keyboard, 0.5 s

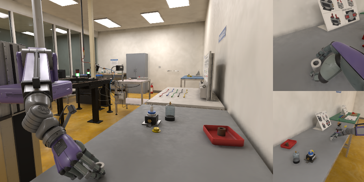R -118 283 426, 65 70 28, 39 0 -92, 48, tips 15 17 122, 23 81 123, 6 78 123, -8 32 78, -18 32 70. Base. Camera 312, 0 14 99, 100 1 0

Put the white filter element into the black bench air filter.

> d1 f3 thumb 0 -4 0 index 0 -5 0 middle 0 -3 0
